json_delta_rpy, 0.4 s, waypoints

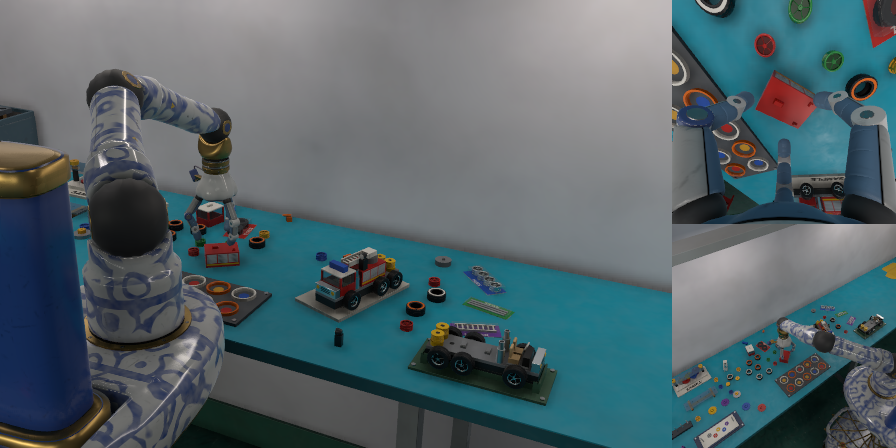R 623 162 72, 0 0 -100, 53 -85 0, 76, tips 0 -46 147, 40 23 146, -39 23 146. Base. Camera -778 -595 757, 87 30 -39, 33 -94 2

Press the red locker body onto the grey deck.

{"arm": {"position": {"x": 0.1, "y": -1.1, "z": -3.8}, "rotation": {"roll": 0.2, "pitch": -0.2, "yaw": -0.1}, "grip": 0.54, "thumb": {"thumb_x": 0.0, "thumb_y": 0.4, "thumb_z": 0.0}, "index": {"index_x": -0.2, "index_y": -0.2, "index_z": 0.0}, "middle": {"middle_x": -0.5, "middle_y": 0.5, "middle_z": 0.1}}, "base": {"forward": 0.0, "left": 0.1, "turn_left": 0.0}}
